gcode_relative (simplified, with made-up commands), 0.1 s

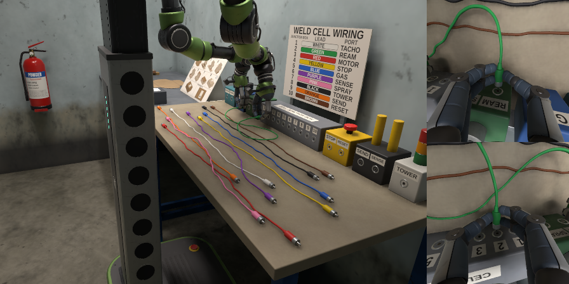R 444 123 51, -1 21 -98, -6 98 21, 8, tips 0 -16 144, 12 10 145, -12 9 145. L 442 287 52, -1 -21 -98, 3 98 -21, 8, tips 0 15 144, 12 -10 146, -12 -10 146. Base. Camera -262 -988 436, 38 85 -37, 92 -40 2

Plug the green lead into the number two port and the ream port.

T1 G91 G1 X1.7 Y1.1 Z-0.5 A0.0 B0.0 C0.0 S0.4
T2 G91 G1 X1.8 Y0.1 Z-0.6 A0.0 B0.0 C0.0 S0.0
